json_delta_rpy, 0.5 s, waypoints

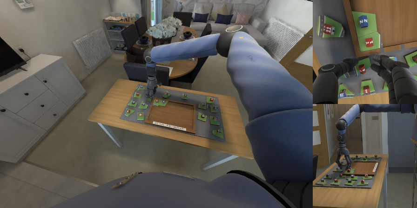R 803 19 88, -1 0 -100, -87 49 1, 34, tips 0 -29 176, 15 27 178, -15 28 178. Base. Camera 136 -5 766, 63 -1 -77, -2 -100 0

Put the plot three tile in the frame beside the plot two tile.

{"arm": {"position": {"x": 42.2, "y": 110.9, "z": -0.3}, "rotation": {"roll": -0.2, "pitch": -0.5, "yaw": -39.0}, "thumb": {"thumb_x": 0.0, "thumb_y": -0.1, "thumb_z": 0.0}, "index": {"index_x": 0.0, "index_y": -0.3, "index_z": -0.1}, "middle": {"middle_x": 0.0, "middle_y": 0.6, "middle_z": -0.2}}}
